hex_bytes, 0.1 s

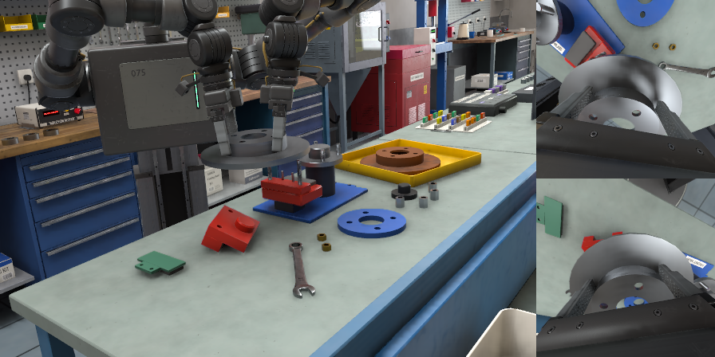R -102 251 1142, 11 99 0, 9 -1 100, 110. L 6 249 1132, -13 99 2, -8 1 -100, 110. Base. Camera 459, -2 29 96, 100 7 0

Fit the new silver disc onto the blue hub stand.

80080080080080080001080080080080080080000F800800825
